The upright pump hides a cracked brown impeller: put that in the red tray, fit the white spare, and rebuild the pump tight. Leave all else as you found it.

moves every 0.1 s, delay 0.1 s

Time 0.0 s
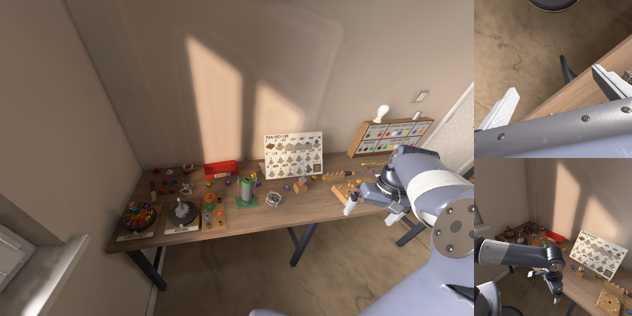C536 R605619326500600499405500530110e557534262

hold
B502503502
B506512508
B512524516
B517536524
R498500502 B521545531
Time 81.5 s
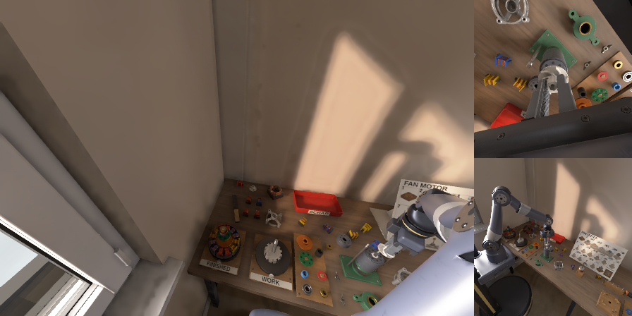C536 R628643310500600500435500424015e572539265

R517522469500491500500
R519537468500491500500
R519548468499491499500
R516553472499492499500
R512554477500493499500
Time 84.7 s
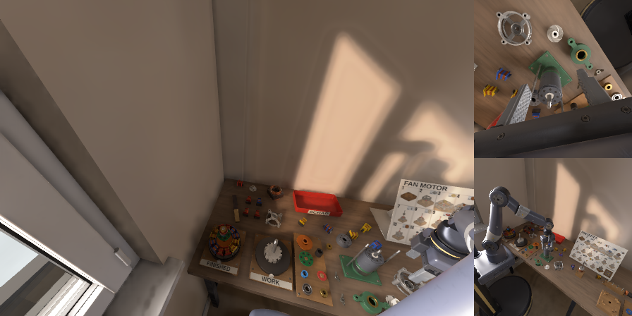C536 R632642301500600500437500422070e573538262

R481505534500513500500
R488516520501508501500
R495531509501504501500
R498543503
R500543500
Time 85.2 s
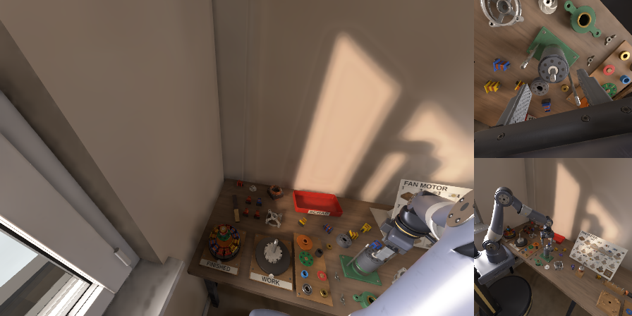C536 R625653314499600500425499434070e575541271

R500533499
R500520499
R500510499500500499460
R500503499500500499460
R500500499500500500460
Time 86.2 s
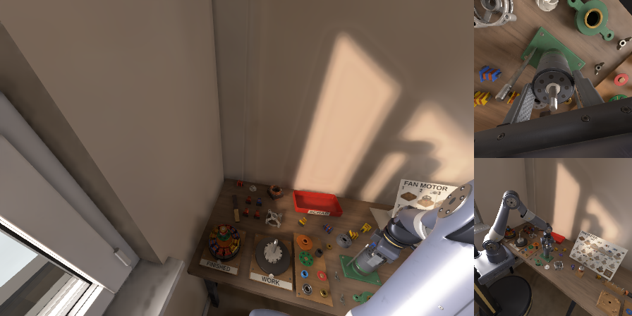C536 R625663314500600500425500434057e579545275

R500500499500500500490
R500500499500500500490
R500500499500500500490
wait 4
R499492500
R499481500
R500466499
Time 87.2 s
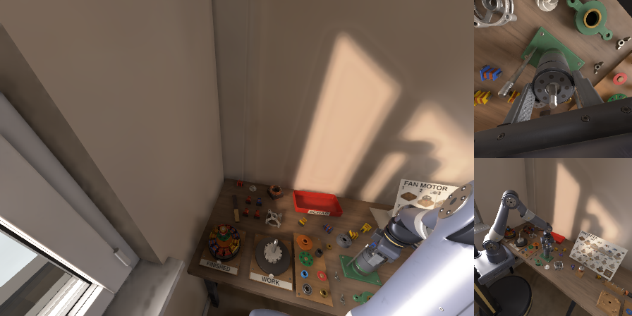C536 R625660314500600500425500434057e578543274

R500455499
R500452499
R500459499
R503474497
R508487493
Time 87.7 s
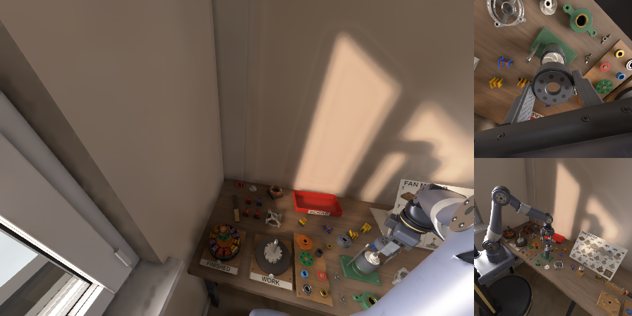C536 R626639314500600500425500434057e569538266

R518496485
R527499477
R534500471
R538500468
R540502467
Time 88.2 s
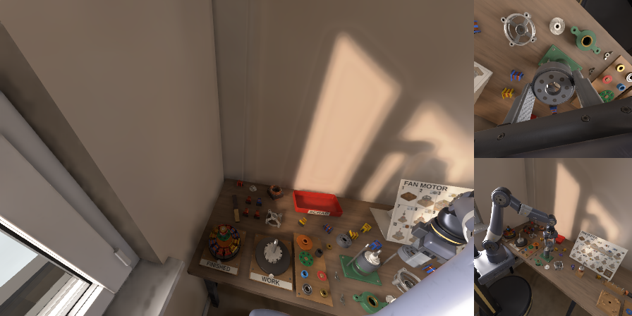C536 R640638301499600500425500434057e576540263

R539508467
R539521466
R539535467
R539547468
R536553470
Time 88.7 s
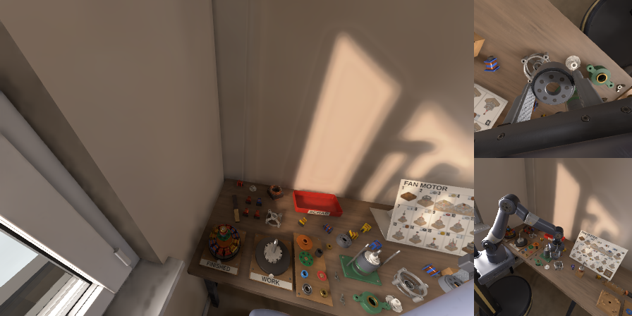C536 R662652283499600500425499434057e594548261

R528555477
R519555484
R510554492
R503551497
R500539500
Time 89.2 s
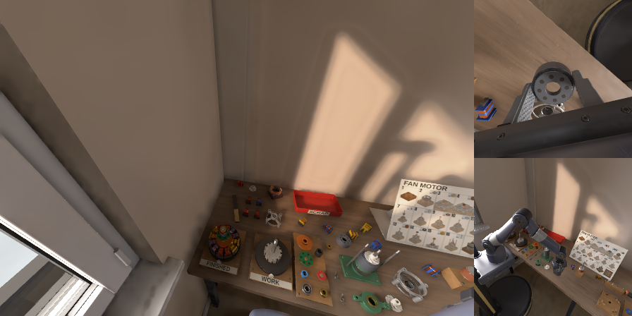C536 R671682276499600500425499434057e611564261

R499527500
R499516500
R499509500
R499503500
hold
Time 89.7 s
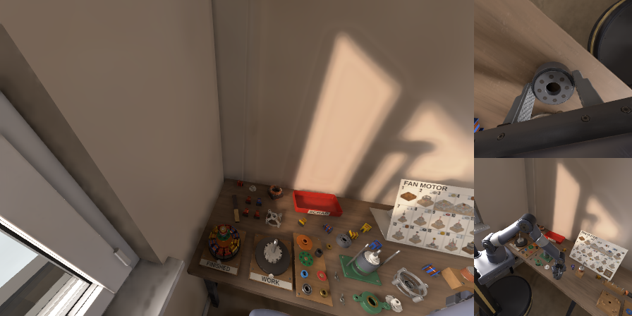C536 R671691276500600500425500434057e615569262

hold
R499500500500500500513
hold
hold
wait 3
R499491500
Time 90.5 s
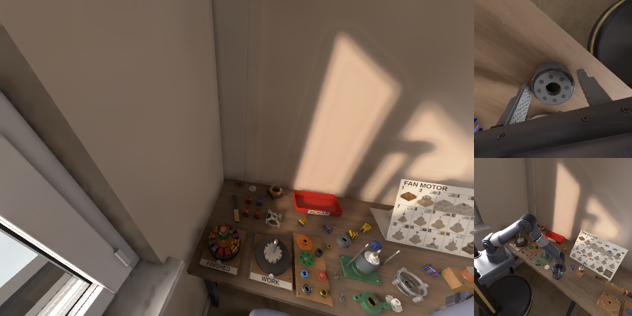C536 R671691276499600500425500434070e615569262

R499481500
R497467502
R493455505500500500460
R486447510
R480445516500499500500
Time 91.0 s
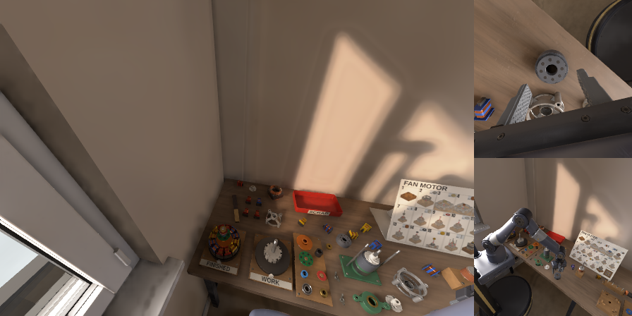C536 R668672278500600500425500434070e605558261

R473445523500498500500
R467446527500498500500
R462451530500498501500
R459457532500497501500
R459471534
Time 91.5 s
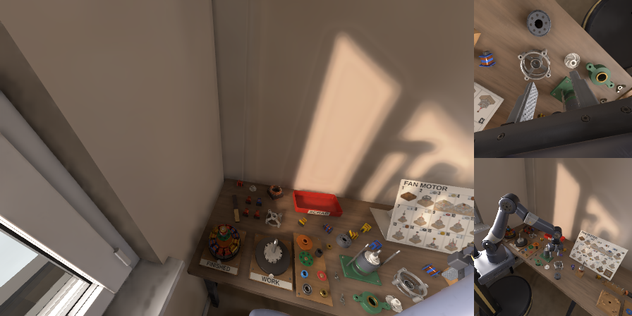C536 R650645293500600500427500431041e584543263

R459485534501498500500
R461495532501497500500
R463499531500497501500
R469500526500498501500
R475502520
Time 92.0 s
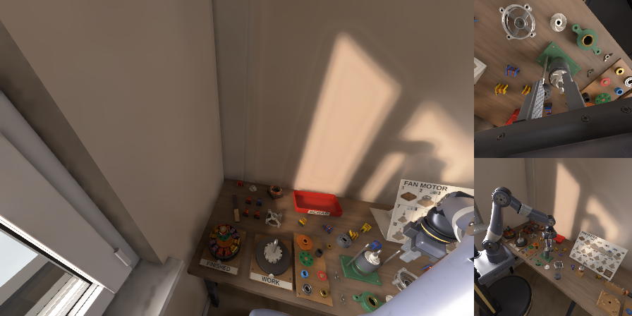C536 R631641309500600500431500428030e572539266

R482507514
R489516509
R495530505
R499541501500499500500
R500539499
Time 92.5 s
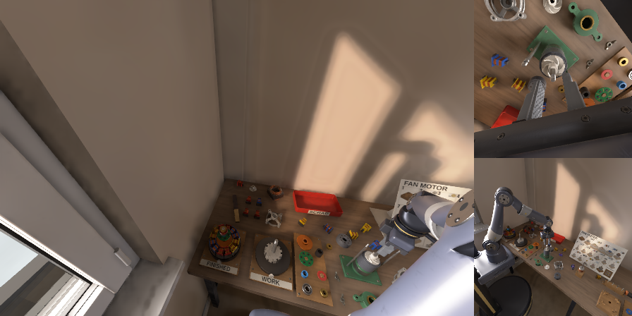C536 R625653314500600500431500428030e575541271

R500529499
R500517500
R500509500501500500470
R500503499
hold
